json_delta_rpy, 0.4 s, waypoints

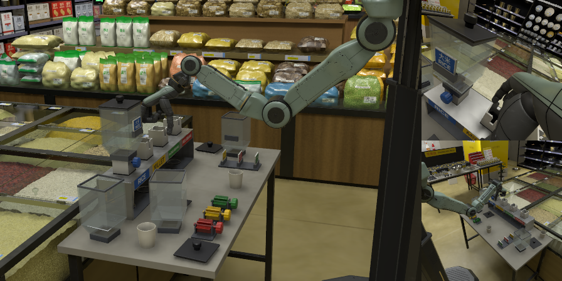R 742 -299 969, 11 22 -97, 91 -41 1, 57, tips 20 3 149, 20 106 150, 8 52 90, -14 48 80. Base. Camera 1031 1436 1512, -26 -91 -32, -96 28 -1

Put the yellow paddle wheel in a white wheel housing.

{"arm": {"position": {"x": -59.6, "y": 74.8, "z": -9.3}, "rotation": {"roll": -6.7, "pitch": 2.6, "yaw": 15.4}, "grip": 0.34, "thumb": {"thumb_x": 0.0, "thumb_y": 10.8, "thumb_z": 0.1}, "index": {"index_x": 0.0, "index_y": -11.7, "index_z": 0.0}, "middle": {"middle_x": -0.2, "middle_y": 0.3, "middle_z": 0.6}, "ring": {"ring_x": 0.0, "ring_y": 0.5, "ring_z": -1.3}}}
